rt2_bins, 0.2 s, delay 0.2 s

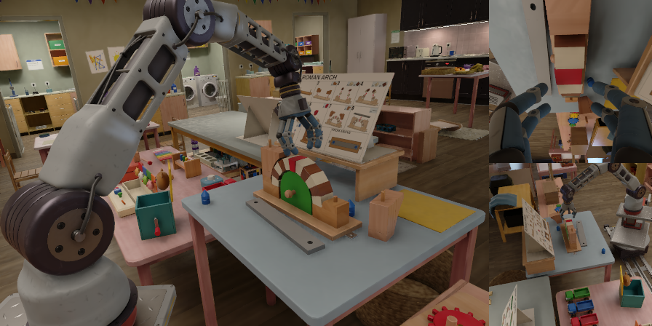R 776 -444 210, -23 -15 -96, 54 -84 0, 68, tips 18 -42 147, 18 42 147, -18 41 147, -18 -41 146. Base. Camera -126 -319 472, 95 5 -31, 2 -100 -9

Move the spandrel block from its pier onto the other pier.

0 157 146 134 127 130 128 117 128 128 128 128 128 128 128 128 128 128 128 128 128 128 128
